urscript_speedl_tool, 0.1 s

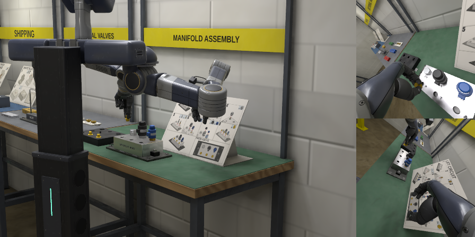R 93 372 1992, 0 100 -1, -45 1 89, 43, tips 15 18 124, 24 75 125, 6 76 125, -10 40 66, -22 39 59. L -225 396 2221, 0 100 1, 20 1 -98, 4, tips 15 -36 124, 24 -52 125, 6 -58 125, -10 -42 56, -22 -42 51. Base. Camera 571, 0 18 98, 100 0 0

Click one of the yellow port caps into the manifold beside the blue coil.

speedl(in_tool([0.000, 0.000, 0.000, 0.00, 0.00, 0.00]), a=5) # right
rq_move(142) # right
set_thumb([0.000, 0.000, 0.000]) # right
set_index([0.000, 0.000, 0.000]) # right
set_middle([0.000, 0.000, 0.000]) # right
set_ring([0.000, 0.000, 0.000]) # right
set_little([0.000, 0.000, 0.000]) # right
speedl(in_tool([0.123, 0.213, 0.176, -0.03, -0.02, -0.27]), a=5) # left
rq_move(255) # left
set_thumb([0.000, 0.000, 0.000]) # left
set_index([0.000, 0.000, 0.000]) # left
set_middle([0.000, 0.000, 0.000]) # left
set_ring([0.000, 0.000, 0.000]) # left
set_little([0.000, 0.000, 0.000]) # left
set_base([0.000, 0.000, 0.00])
